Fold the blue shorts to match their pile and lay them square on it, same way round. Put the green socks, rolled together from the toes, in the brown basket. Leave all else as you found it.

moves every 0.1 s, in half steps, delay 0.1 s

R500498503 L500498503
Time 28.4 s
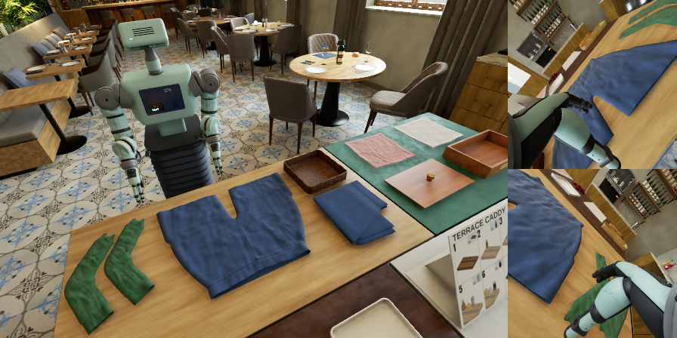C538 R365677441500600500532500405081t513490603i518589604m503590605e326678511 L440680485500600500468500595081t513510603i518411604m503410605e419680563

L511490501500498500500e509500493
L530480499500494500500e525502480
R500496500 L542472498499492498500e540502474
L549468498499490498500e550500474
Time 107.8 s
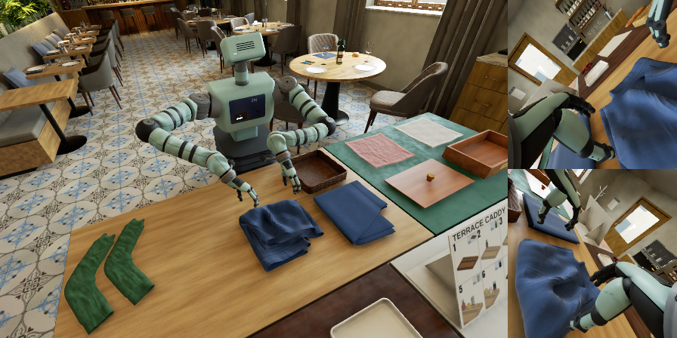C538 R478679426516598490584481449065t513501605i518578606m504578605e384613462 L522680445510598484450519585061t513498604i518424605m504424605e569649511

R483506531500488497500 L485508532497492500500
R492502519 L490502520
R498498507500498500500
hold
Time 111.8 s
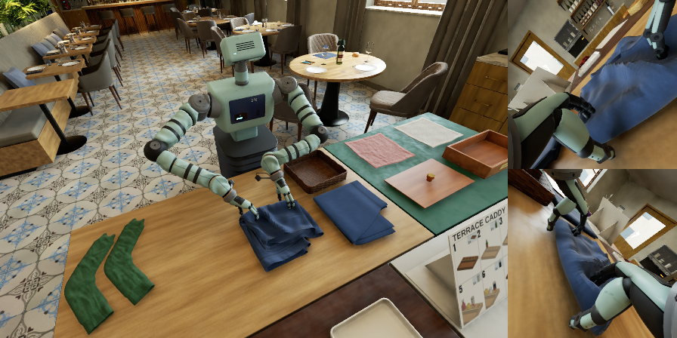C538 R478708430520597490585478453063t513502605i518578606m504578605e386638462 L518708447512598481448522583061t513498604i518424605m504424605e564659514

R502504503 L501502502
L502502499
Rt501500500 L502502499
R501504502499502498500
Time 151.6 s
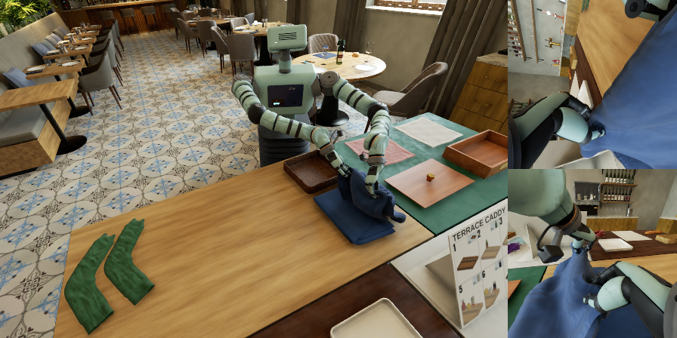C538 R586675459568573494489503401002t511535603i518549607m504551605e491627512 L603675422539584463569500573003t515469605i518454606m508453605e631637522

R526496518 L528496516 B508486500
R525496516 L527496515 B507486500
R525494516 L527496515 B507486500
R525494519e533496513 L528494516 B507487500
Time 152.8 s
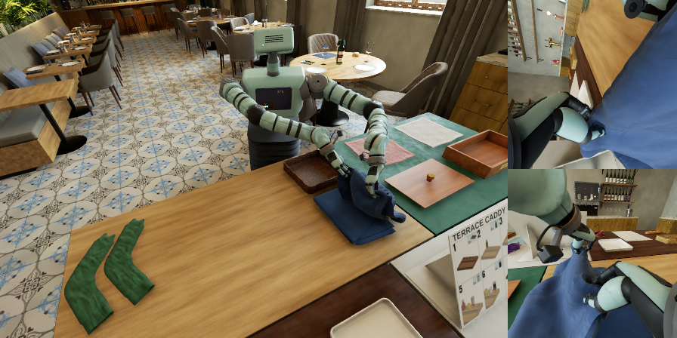C538 R586675459568573494489502401002t511535603i518549607m504551605e490628511 L603675422539584463569500573003t515469605i518454606m508453605e626636523

hold
R499496506 L501496504
hold
hold
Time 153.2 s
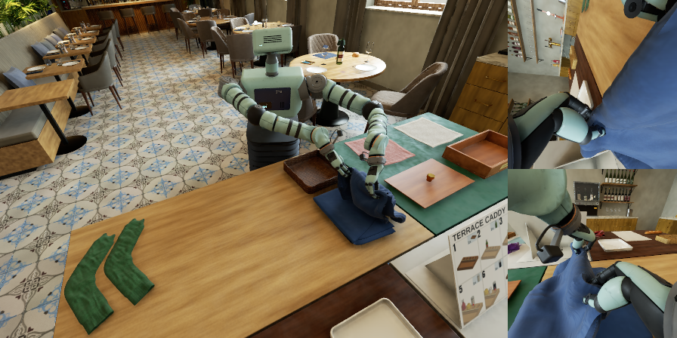C538 R586675459568573494489502401002t511535603i518549607m504551605e490628512 L603675422539584463569500573003t515469605i518454606m508453605e626636523

hold
hold
R488502501 L489500499
R480508498501500502500 L482508496
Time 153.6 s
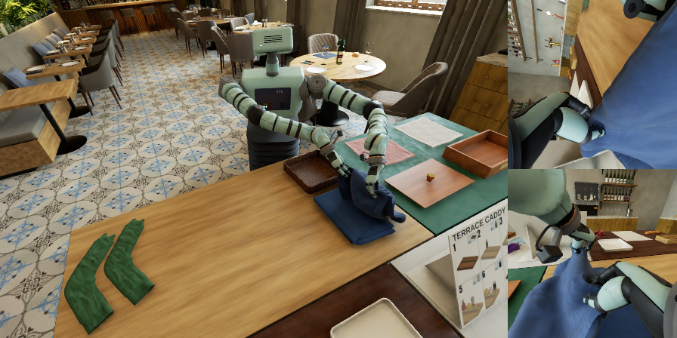C538 R586675459568573494488502401002t511535603i518549607m504551605e490628512 L603675422539584463569500573003t515469605i518454606m508453605e626636523

R475512494 L477512493
R474514492501502502500 L473514491502498499500
R470516491503502500500 L470516491
R468518492504500502500 L470518491
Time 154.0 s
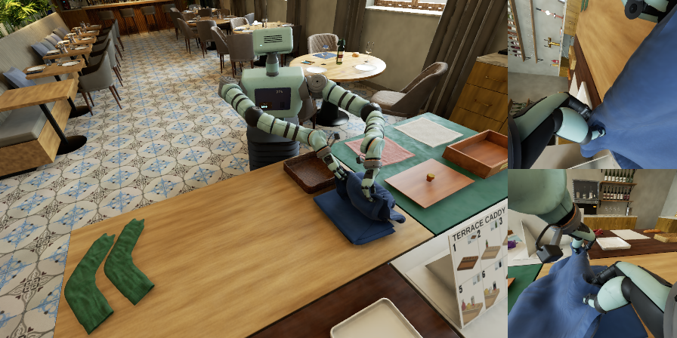C538 R581678457567574494488503401002t511535603i518549607m504551605e487629510 L599678420540585464568499573003t515469605i518454606m508453605e623638521

R467520490 L469520489
R467520490502502503500 L466520489502500499500
R464520490504502502500 L466520489
R464518490 L466518489
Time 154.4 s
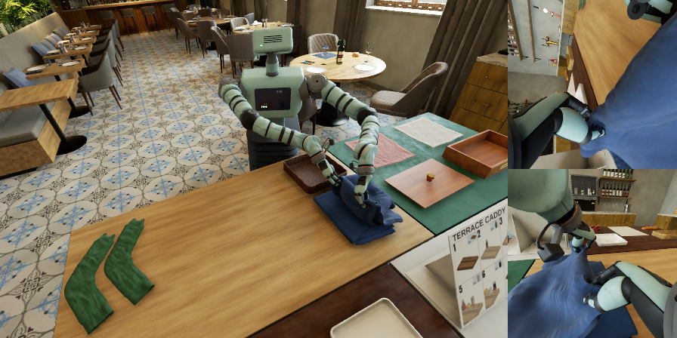C538 R574684453566575495487506401002t511535603i518549607m504551605e481632508 L592684417540585466568498573003t515469605i518454606m508453605e616642516

R466518489501500502500 L467518487499500498500
R467518487502500503500e489504496 L467518487
R470516491502500503500e490502497 L469516489499498498500
R471512492e488506497 L473514491
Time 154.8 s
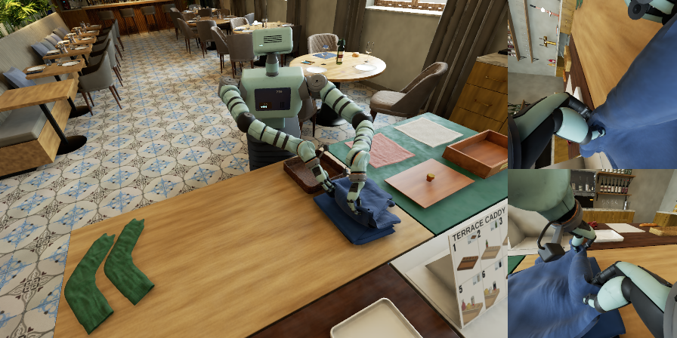C538 R568689451565576497487507401002t511535603i518549607m504551605e478634507 L586688414541585466568497573003t515469605i518454606m508453605e611644513

R474512492501500502500 L477510493500500497500
R479510496 L478508494
R486502498 L486502498
L496498501
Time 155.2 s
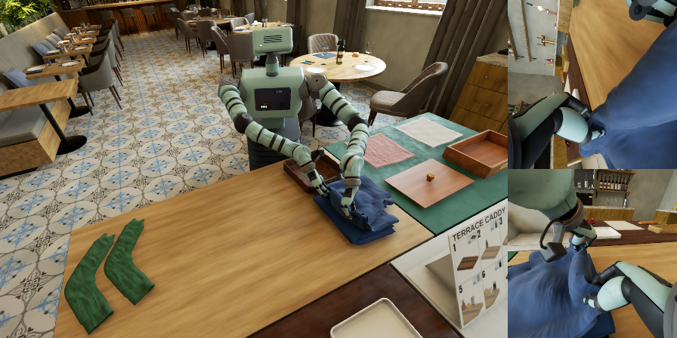C538 R563692448564576497486508401002t511535603i518549607m504551605e475635506 L580692411542584466567496574003t515469605i518454606m508453605e605645510

hold
hold
hold
hold
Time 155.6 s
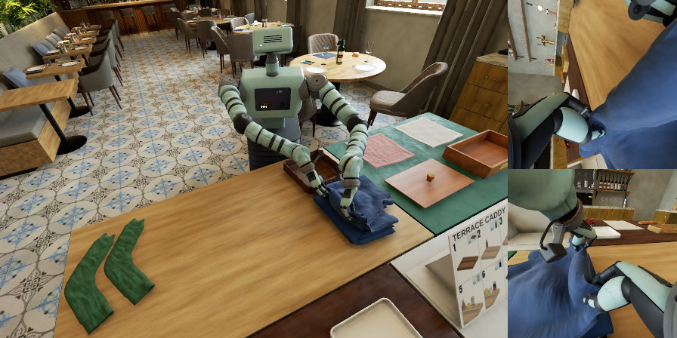C538 R562692448564576497486508401002t511535603i518549607m504551605e474635506 L580692411542584466567496574003t515469605i518454606m508453605e605646510

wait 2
R494500502 L496498501
R490502500501500502500 L492502499
R488504497 L489504496
R485504494 L488504494
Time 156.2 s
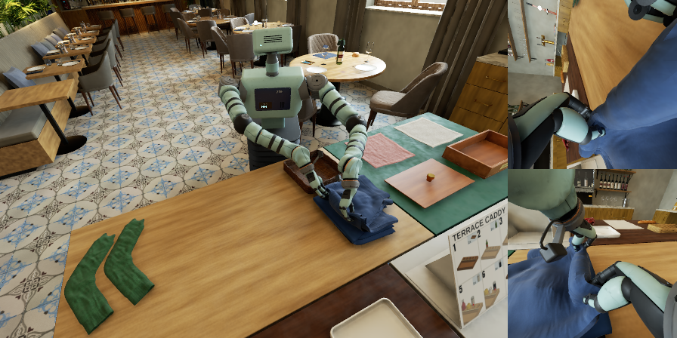C538 R562693447564577498486508401002t511535603i518549607m504551605e474635506 L579693411542584466567496574003t515469605i518454606m508453605e604646510

R486506495 L487504493499498498500
R485506497 L486506495
R488504497 L488504497
R490502497 L492502496
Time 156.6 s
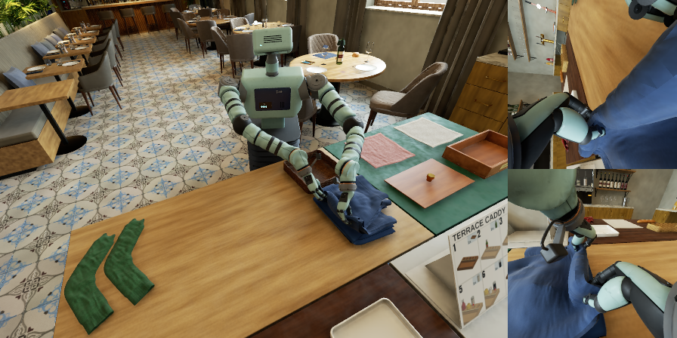C538 R559695445564577498486509401002t511535603i519549607m504551605e473637506 L577695409543584467566496575003t515469605i518454606m508453605e600647508

R493500501 L493500498
hold
hold
hold
R495496504t506532481i497472485 L497496502502500499500t503464479i497526486m496512494
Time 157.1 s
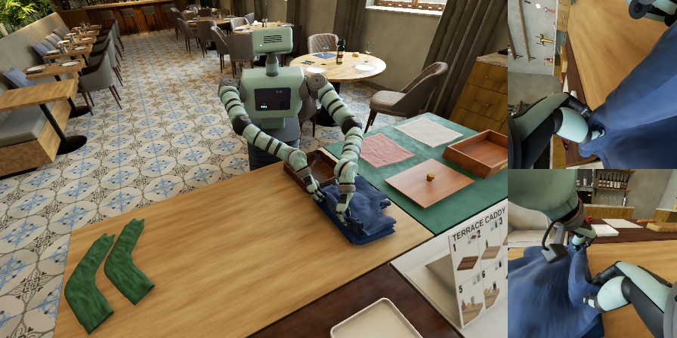C538 R558696445564577498486509401002t511535603i519549607m504551605e473637506 L576696408543584467567496575003t515469605i518454606m508453605e599647507

R494494502t504522489i498480491m499491497 L493496501t501474487i498518491m496509495
R491492502t502501498i499497497m499500499 L492494499t499495497i499501498m497499499
R490492500t502494501i500500499m500498500 L493494501t498500500i500498499m499499500
R491492502t502488501i500506499m500504500 L493494501t499506500i501492499m500493500
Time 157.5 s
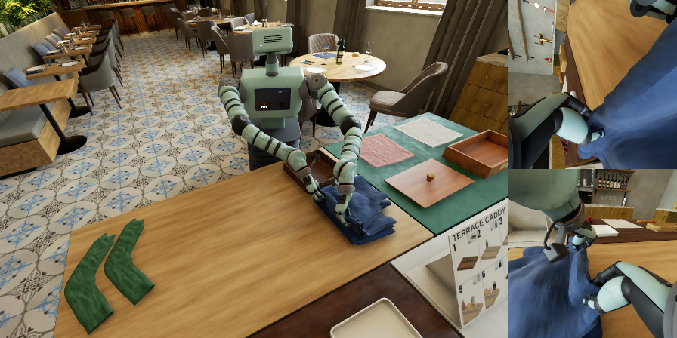C538 R557695445564577498486508401005t512533604i517550606m503551605e472637506 L575696408543584467567495574006t513470604i517452606m504451605e597647507

R491492502t501492501i500502499m500502500 L493494501t499503500i501496500m500497500
R493492501t500489500i500507499m500506500 L494494502t500507499i500491499m500492499
R493490501t500497500i500504499m500502500 L492492503t500503500i500498500m500497500
R484480502t500495500i500509499m500506500 L486482508t500506500i500494500m500494500
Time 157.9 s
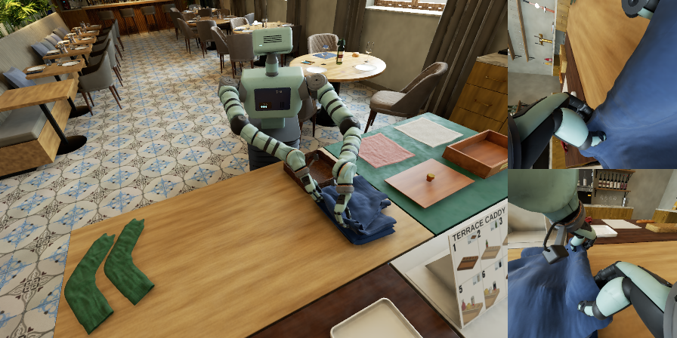C538 R556694444564577498486508401023t513521604i518557605m504556605e470636505 L574695407543584467567495574021t513477604i518444605m503444605e596646506

R474468505t500499500i500503500m500503500 L480470513t500503500i500497500m500497500
R468458507t500493500i500506501m500508500e463468488 L478462517t500508500i500492500m500493500
R466454509t500489500i500509501m500512500e463464488 L478458520t500502500i500498500m500498500
R466454511496494505500t500484500i500514500m500516500 L482454522500500503500t500506500i500494500m500494500
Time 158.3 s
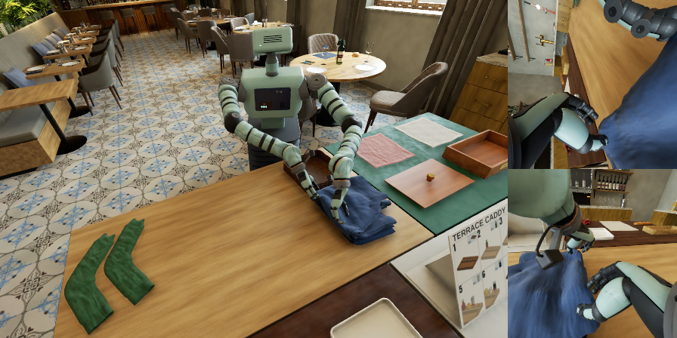C538 R550686445564577497486508401037t513515605i518565605m503564605e462629502 L569688410543584467567495574032t512483604i518438605m503438605e599644507

R465454514494490512500i500512500m500512500 L488452524503498508500t500510500i500491500m500490500
R464452515491488515500i500507500 L492450526506496511500t500515500i500486500m500486500
R462450519491486515500 L492448526505496514500
R462452522491486515500 L494446528505496514500
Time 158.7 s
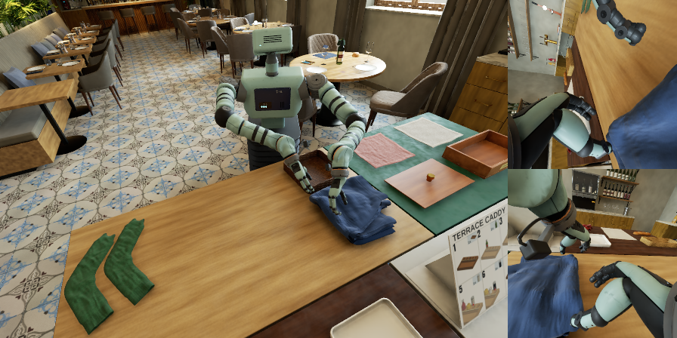C538 R542677448556583497494501400061t513503605i518576605m503576605e453620501 L567678415537588470565498576058t512496605i518425605m503425605e604641508

R463452524491486517500e468448502 L494446528505494514500
R464454525492486516500e471446505 L496448528505494514500
R465458527491486515500 L499448528505496514500
R468460530491488515500 L501450527505496514500
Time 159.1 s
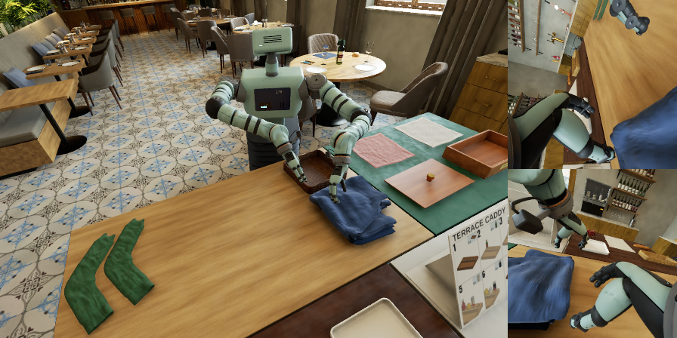C538 R535668452547588497503495400061t513503605i518576605m503576605e447612502 L567669420530592475563501578062t512498604i518424605m503424605e608638509

R471466531493488513500 L502454526506496511500
R472468526494488512500 L504458525506496511500
R476474524496492511500 L503464520505496509500
R485484517498496507500 L503478513502498506500
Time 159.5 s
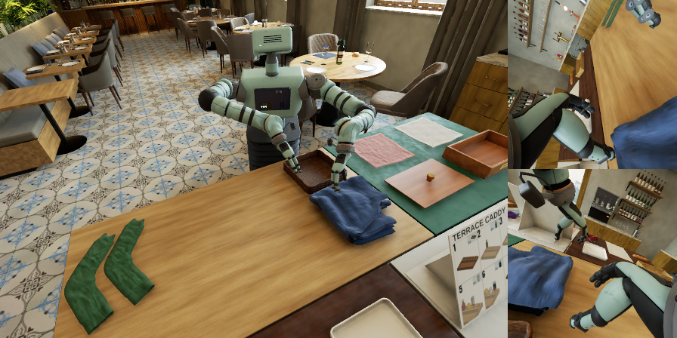C538 R528661458538592495513489401061t513503605i518576605m503576605e440602504 L567659426522595480560503580062t512498604i518424605m503424605e613633512

hold
hold
hold
L497496502
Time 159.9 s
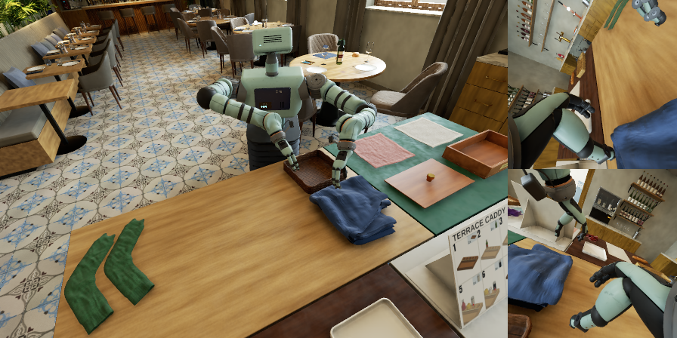C538 R528661459537593495514489402061t513503605i518576605m503576605e439601504 L568658426521596480560504580062t512498604i518424605m503424605e614633512

hold
R495496504 L495494504
L494494502
hold
R497496502 L497496502
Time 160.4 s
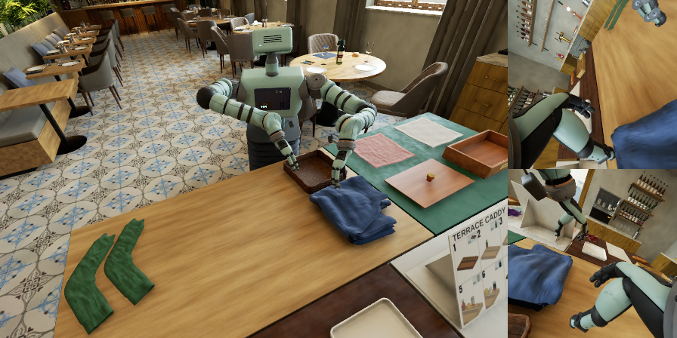C538 R527661459537593495514489402061t513503605i518576605m503576605e439601504 L567658426521596480560504580062t512498604i518424605m503424605e613633512

hold
hold
B501499500
B502495500
B504490500
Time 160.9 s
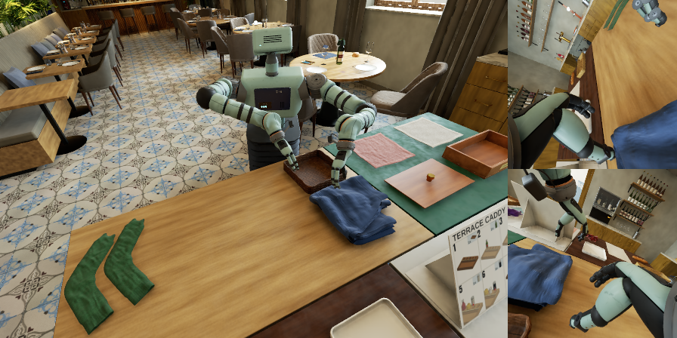C538 R527661459537593495514489402061t513503605i518576605m503576605e438601504 L567658426521596480560504580062t512498604i518424605m503424605e612633511

B506486500
B509481500
B511475500
B513470500
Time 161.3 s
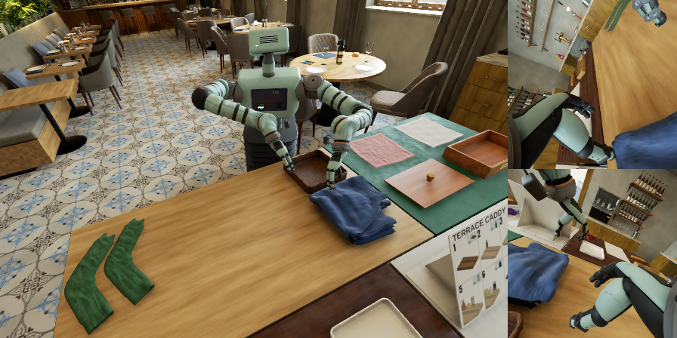C538 R520661456537593495514489402061t513503605i518576605m503576605e429601501 L560658423521596480560504580062t512498604i518424605m503424605e604633508

B515466500
B517463500
B519458500
B520454500
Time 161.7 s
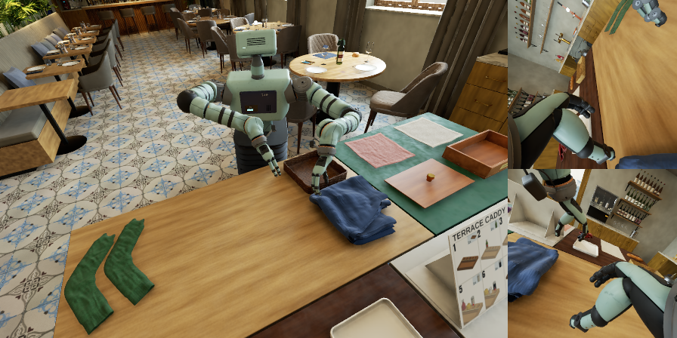C538 R506661451537593495514489402061t513503605i518576605m503576605e417601496 L546658418521596480560504580062t512498604i518424605m503424605e592633503

R496498501 B522451500
B524447499
B525444499
B526442500
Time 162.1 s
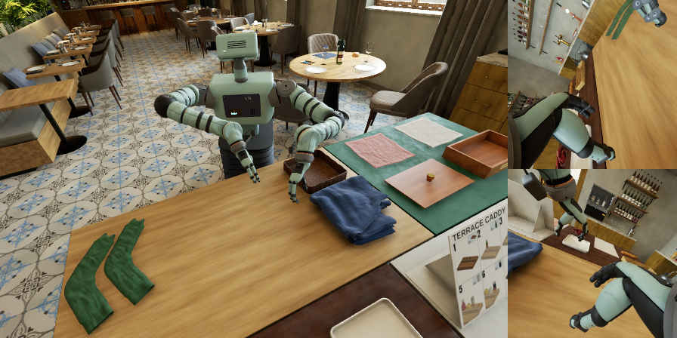C538 R481661440537593495514489402061t513503605i518576605m503576605e389601485 L521658408521596480560504580062t512498604i518424605m503424605e564633491

B527440500
B528437500
B528436500
B529435500
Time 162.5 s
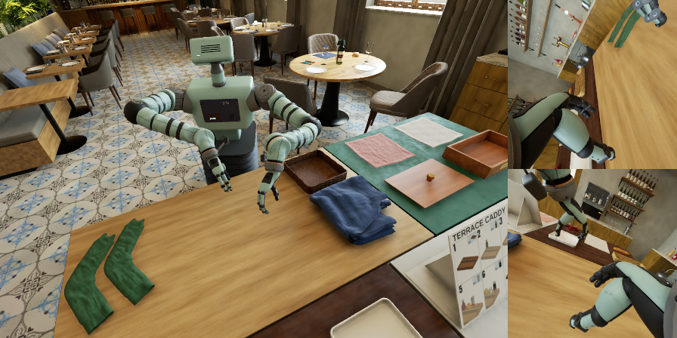C538 R457661431537593495514489402061t513503605i518576605m503576605e368601477 L497658398521596480560504580062t512498604i518424605m503424605e543633483

B529434499
B530433499
B530433500
B530433500
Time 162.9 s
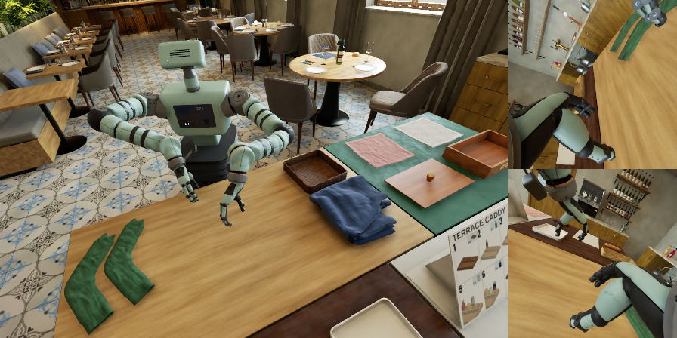C538 R423661418537593495514489402061t513503605i518576605m503576605e331601462 L463658385521596480560504580062t512498604i518424605m503424605e506633468

B529434500
B528436500
B528437500
B528438499
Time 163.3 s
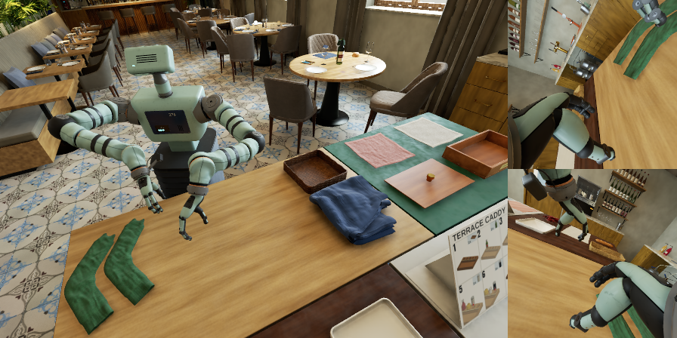C538 R393661406537593495514489402061t513503605i518576605m503576605e302601450 L433658373521596480560504580062t512498604i518424605m503424605e477633457

B527441499
B525443500
B524446500
B522449500
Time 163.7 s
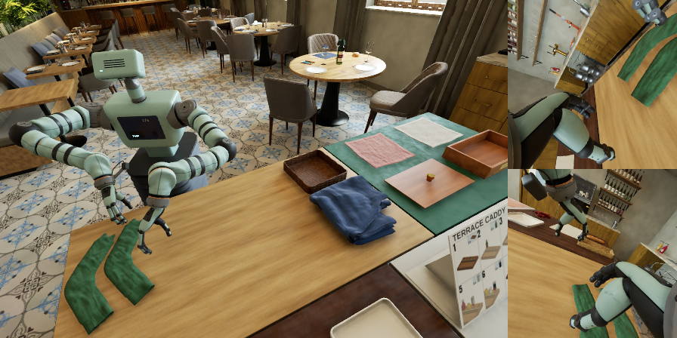C538 R370661396537593495514489401061t513503605i518576605m503576605e282601443 L409658363521596480560504580062t512498604i518424605m503424605e456633449

B521453500
B520456500
B518460500
B516464500
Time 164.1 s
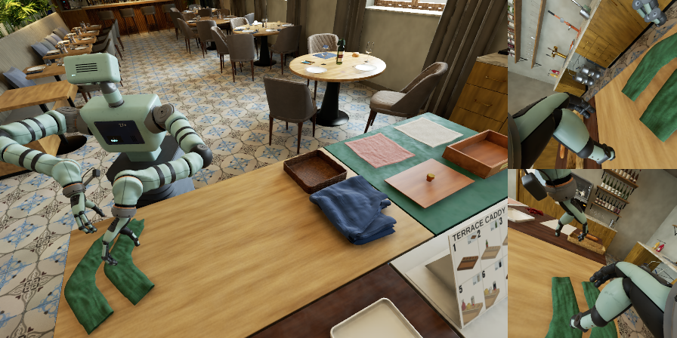C538 R348661388537593495514489402061t513503605i518576605m503576605e260601434 L388658355521596480560504580062t512498604i518424605m503424605e435633440

B514469500
B512474500
B509478500
B507483500
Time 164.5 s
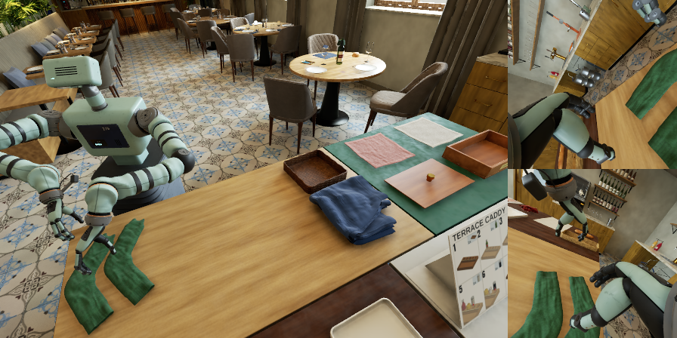C538 R333661382538593495514489401061t513503605i518576605m503576605e246601428 L373658349521596480560504580062t512498604i518424605m503424605e421633435

B505488500
B503493500
hold
hold
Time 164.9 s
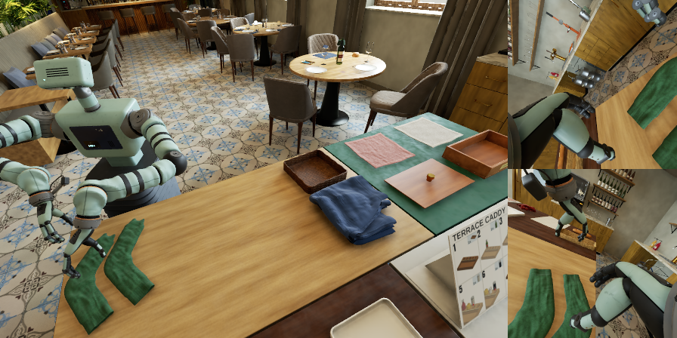C538 R328661380538593495514489401061t513503605i518576605m503576605e240601426 L367658347521596480560504580062t512498604i518424605m503424605e415633433

R501508514500502503500 L497510500t500499500i500501500m500501500
R498520524501502507500 L489526496t500498500i500502500m500502500
R494528528500502510500t500505500i500497500m500498500 L482534494502502499500t501495500i500504500
R492530532500504510500t500502500i500498500 L478536492t500498500i500502500m500502500
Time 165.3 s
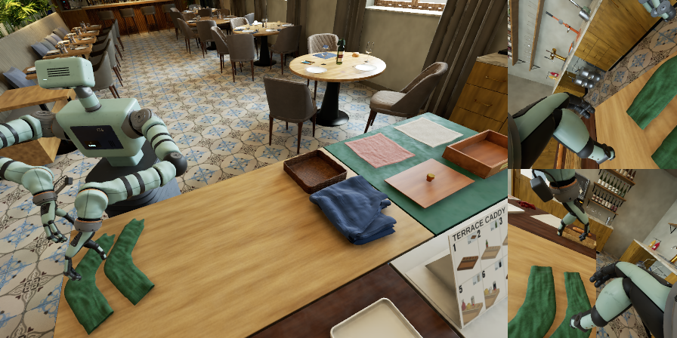C538 R328663383535594495513490401061t513503605i518576605m503576605e240602426 L367661347521596480560504580060t512498604i518425605m503425605e414634432

R494532535499504511500t500504500i500498500 L480538490500502500500t500496500i500503500
R497534538499504511500t499500500i500501500 L481540492500502500500t500499500i500501500m500502500
R496536541499506511500t500499500i500499500m500499500 L481542492t500496500i500504500
R494538541500506513500t500500499i500498500m500498500 L480544490500502500500t500499500i500501500m500502500
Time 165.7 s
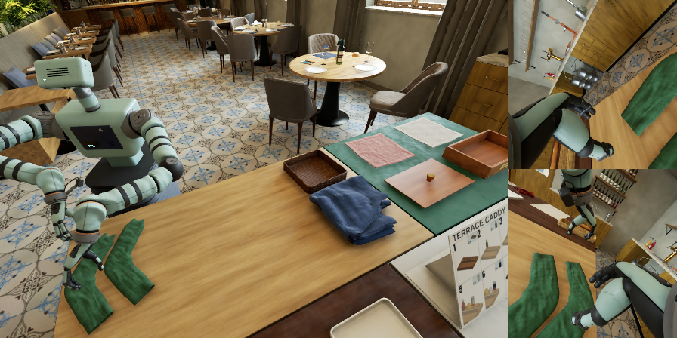C538 R327672391526596493510490401056t513506605i518575605m503574605e245604425 L362672344521596481561503579054t513494604i518428605m503427605e408640430

R494540541500504513500t500504500m500499500 L480546490502504499500t500496500i500503500
R495540539500504513500t500501500m500498500e532510495 L480546490t500499500i500501500m500503500
R495538539500504513500i500499500m500499500 L477546490500502500500t500496500i500503500m500501500
R495536539500506513500t500500501i500498500m500498500 L478544492500502500500t500499500i500501500m500502500
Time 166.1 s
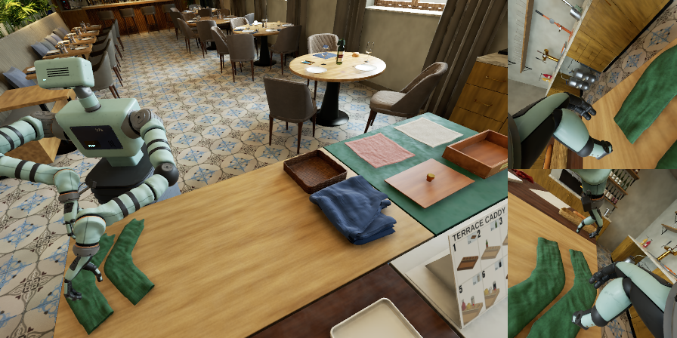C538 R325682399516598492508490401053t513507604i518573605m503572605e251606424 L358683341521596481563501578049t513491604i518431605m503429605e402645429

R495536539500506513500t500501500m500499500 L480542490t500497500i500502500m500501500
R495536539501504512500m500499500 L480542490500502500500t500493500i500505500m500503500
R495534536500504510500t500504500i500498500m500499500 L481540492t500499500i500501500m500501500
R495532532500504510500t500501500i500499500 L482536494500502500500t500495500i500504500m500503500
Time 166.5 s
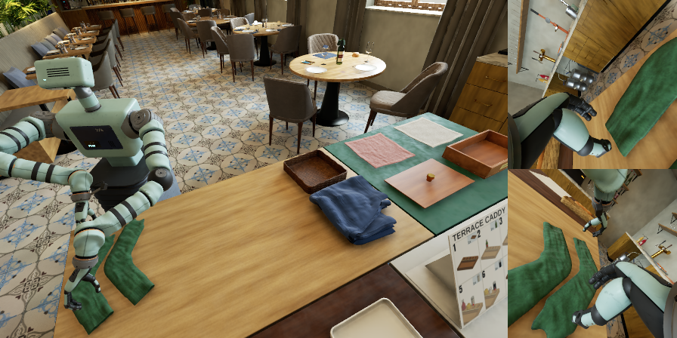C538 R324689406508599492505491401051t513508605i518571605m503571605e257609423 L354692339521596482564501577043t513488604i518433605m503431605e397648428

R495528529500504510500t500503500i500498500m500498500 L485532494t500502500i500499500m500502500
R495524526499502508500t500499500i501500500m500499500 L486526495
R498512517t500499500i501500500 L492514499
Ri500501500 L496502501
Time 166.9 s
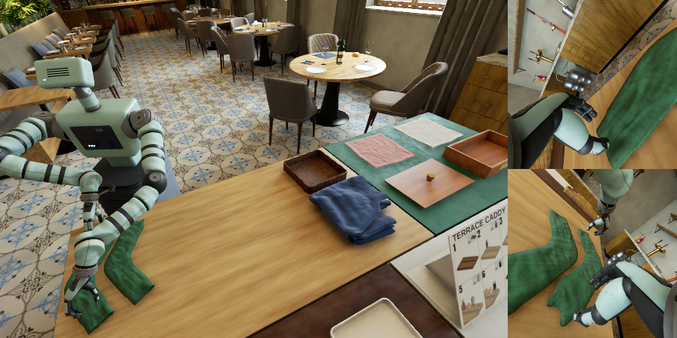C538 R323696412501600491503491400047t513510605i518569605m503570605e263613423 L351700337520596482565501576040t513487605i518434605m503433605e391650427

hold
hold
R500508497501502502500t500501500i500499500 L498502504502502499500
R504518495i500498500m500498500 L498508504
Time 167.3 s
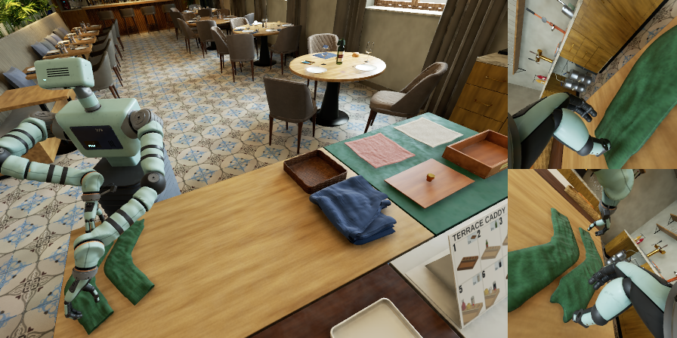C538 R324697413500600491503491400049t513509605i518570605m503570605e264614423 L351701336521596482565501576042t513488604i518434605m503433605e390651426

R504524495t500504500i500497500 L497512502
R504526492502500499500t500502500i500498500m500498500 L498516504
R505526491t500504500i500497500 L498516504
R504526492t500508499i500494499m500497499e506522501 L498516504
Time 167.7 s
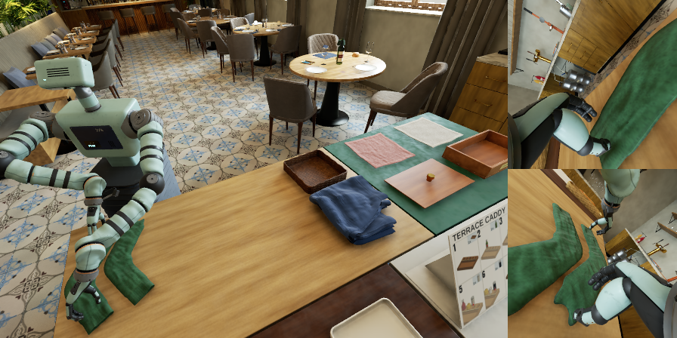C538 R325702411500600492502492400044t513511605i518568605m504568605e265618423 L351704337521596482565500576042t513488604i518434605m503433605e389652427

R504524492500500500500t500500499i500499500m500499500e506518501 L496516505
R504520495t500498500i500502500e504518502 L496512505
R500510497
hold
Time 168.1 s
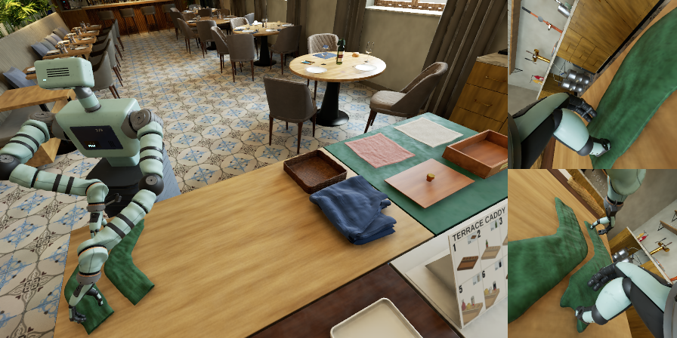C538 R326708409500600493502493400040t513514604i518565605m504567605e266622424 L350708337521596482565500576042t513488604i518434605m503433605e387653427

R498498504502500499500 L498498504500500497500
hold
L498496501500500500500
hold
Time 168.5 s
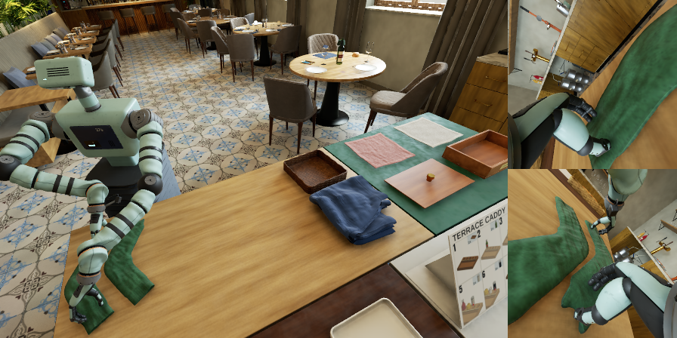C538 R326709409500600494502494400042t513512604i518567605m504567605e266623424 L350709337522596483565499576042t513488604i518434605m503433605e387653427

L498494504
hold
hold
hold
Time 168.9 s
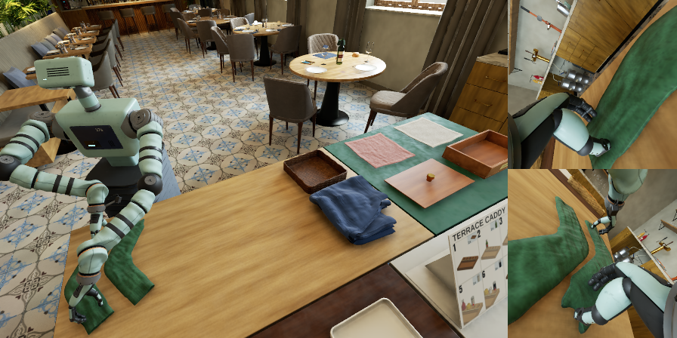C538 R326709409500600494502494400042t513512604i518567605m504567605e266623424 L350709337521596483565499576042t513488604i518434605m503433605e387653427

R498500501 L500498503
R498502501 L500502503
R498502501 L500502503
R498502501 L500500503
R498502501 L500500503
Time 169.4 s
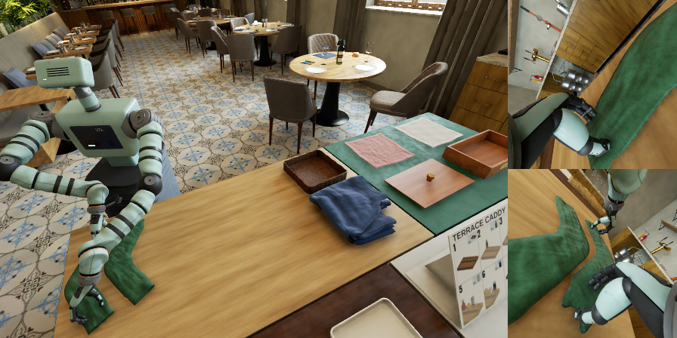C538 R326710408500600494502494400042t513512604i518567605m504567605e266623424 L351710336521596483565499576042t513488604i518434605m503433605e386653427

R498502501 L500502503
R498502501
hold
R498502501t500499500 L501502502
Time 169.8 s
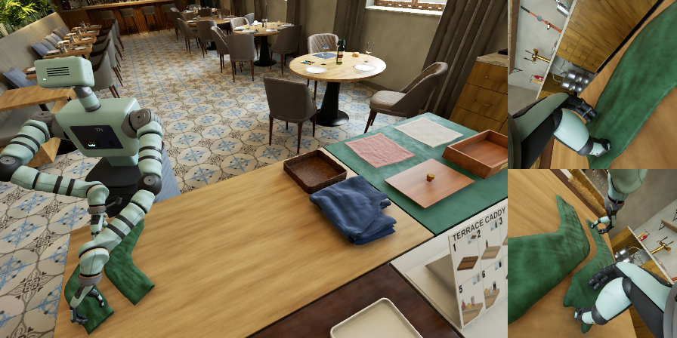C538 R326710408500600494502494400042t513512604i518567605m504567605e266624424 L351710336521596482565500576042t513488604i518434605m503433605e386653427

hold
Li500499501
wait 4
R500504500t500500501 Lt500499500i500501500
R500502497t500508499i500494499m500497499 Lt501489499i500508499m500504500
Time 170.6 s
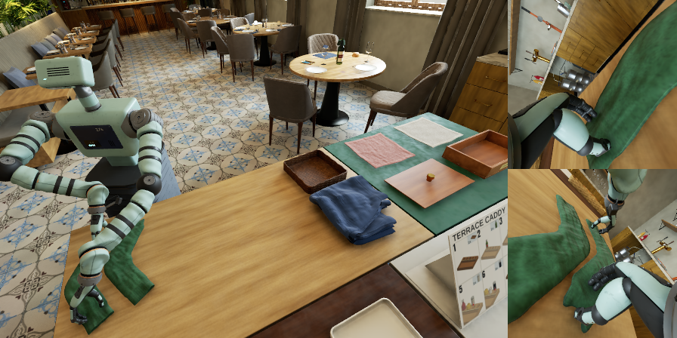C538 R326710409500600494502494400042t513513604i518567605m504567605e266624424 L350710336521596482565500576041t513488604i517434606m503433605e386653427

R499502496t501519497i500488499m500494499 Lt502476495i500516497m500508499
R498502494t503531491i499481496m500489497 L501500502t503465488i500525493m500513497
R498502494t504535485i499478493m500486496 Lt503468486i500523492m500514496
R499498496t503525488i499482493m500487497 L501498504t502482492i500514495m500511497
